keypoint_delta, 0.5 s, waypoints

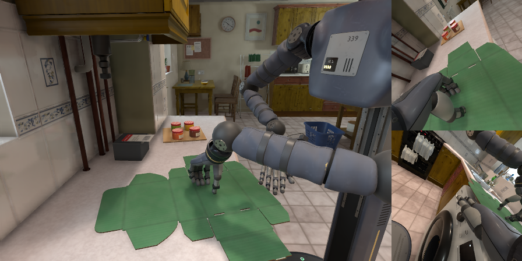R 285 451 689, -5 98 -19, -29 -19 -94, 29, tips 55 104 74, 27 143 97, 5 153 102, -18 145 97, -39 121 88. L 40 377 587, 0 100 0, 44 0 -90, 35, tips 15 -21 125, 21 -70 126, 4 -73 126, -12 -73 122, -27 -74 109. Base. Camera 1305, 0 32 95, 100 1 0

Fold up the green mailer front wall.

R470488485499499496502500505t500500500m500500500r500500500l500502496 L500514499503500497503502497t499496499i500493500m501499501r500500500l500500500 B500500500
